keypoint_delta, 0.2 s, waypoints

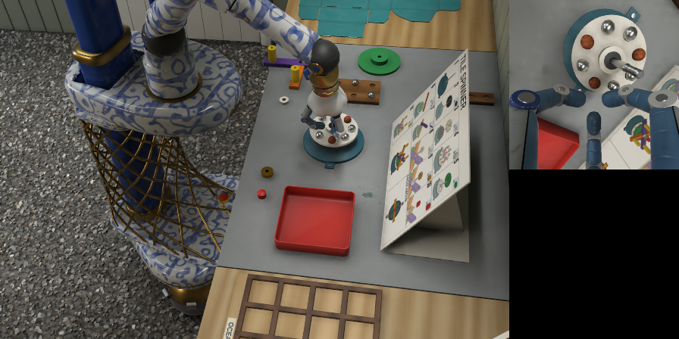R 105 1122 1161, 9 98 15, 99 -8 -8, 22, tips 0 -19 133, 17 9 133, -17 9 133. Base. Camera 1228, -5 73 68, 100 7 0

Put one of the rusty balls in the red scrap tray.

R501516504498501500507499499t500499500i500500500m500500500 B500500500
